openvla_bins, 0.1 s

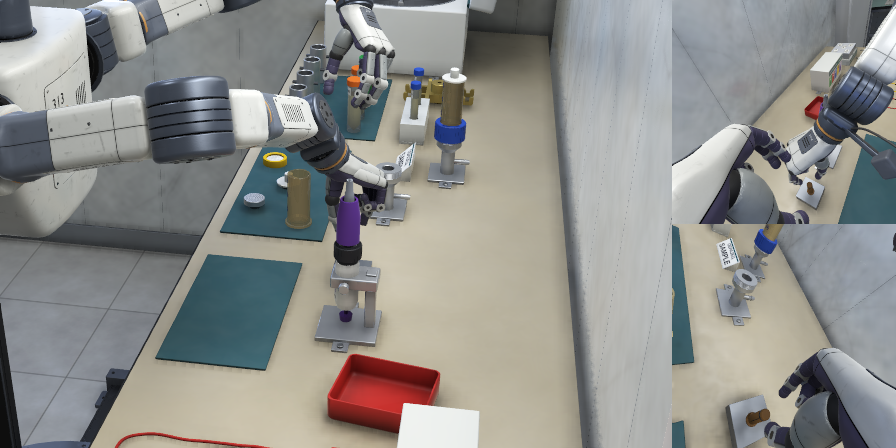R 25 -5 1680, -3 88 47, 80 -26 53, 17, tips 15 24 124, 15 69 126, 7 43 74, -10 41 66, -21 39 60. L 14 -203 1669, -33 93 19, -67 -37 65, 56, tips 16 -11 124, 24 -82 125, 6 -82 125, -10 -40 66, -21 -39 59. Camera 897, 2 -88 -47

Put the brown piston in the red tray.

129 130 129 128 128 128 46 128 128 128 128 128 128 128 128 128 128 128 128 128 128 128 128 128 128 128 128 128 148 128 128 128 128 128 128 128 128 128 128 128 128 128 128 128
